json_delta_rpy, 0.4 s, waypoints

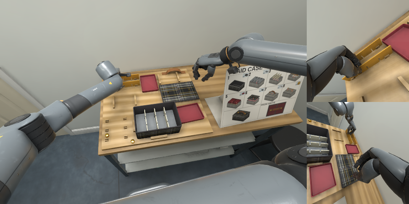R 530 -329 209, 1 0 -100, 75 66 1, 13, tips 16 33 123, 25 62 125, 6 62 124, -13 40 66. L 721 54 60, 1 0 -100, -100 5 -1, 0, tips 16 -41 123, 24 -54 124, 6 -54 125, -13 -40 62. Base. Head -13 55. Camera 121 -16 683, 56 -13 -82, -22 -98 0

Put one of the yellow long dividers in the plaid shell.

{"right": {"thumb": {"thumb_x": 0.1, "thumb_y": 0.6, "thumb_z": 0.0}, "index": {"index_x": -0.1, "index_y": -0.1, "index_z": 0.0}, "middle": {"middle_x": 0.0, "middle_y": 0.1, "middle_z": 0.0}, "ring": {"ring_x": -0.2, "ring_y": 0.2, "ring_z": -0.1}}, "left": {"position": {"x": 0.2, "y": -0.2, "z": 4.8}, "rotation": {"roll": 0.0, "pitch": 0.0, "yaw": 0.1}, "thumb": {"thumb_x": 4.4, "thumb_y": -27.4, "thumb_z": -13.5}, "index": {"index_x": -1.0, "index_y": 13.2, "index_z": -5.6}, "middle": {"middle_x": 0.0, "middle_y": 14.1, "middle_z": -7.9}, "ring": {"ring_x": 0.0, "ring_y": 0.0, "ring_z": -3.0}}, "base": {"forward": 0.1, "left": 0.0, "turn_left": 0.0}, "head": {"pan": 0.1, "tilt": 0.0}}
